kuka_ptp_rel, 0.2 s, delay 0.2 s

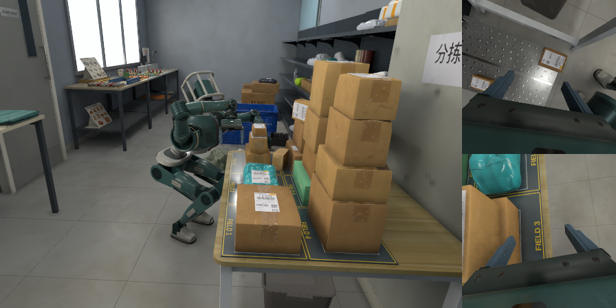R joints 152 43 -119 118 105 -106 119, 382 -270 831, 29 -49 -82, -86 -51 0, 100. L joints 96 61 -117 115 84 -50 -6, 435 217 501, 19 -28 -94, -86 -51 -2, 96. Torso joints 20. Base. Camera 1012 -1654 1307, -39 86 -34, 91 42 3

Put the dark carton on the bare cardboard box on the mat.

L: PTP_REL {A1 -5.92, A2 -4.88, A3 -0.84, A4 -3.06, A5 -6.65, A6 3.54, A7 4.49}
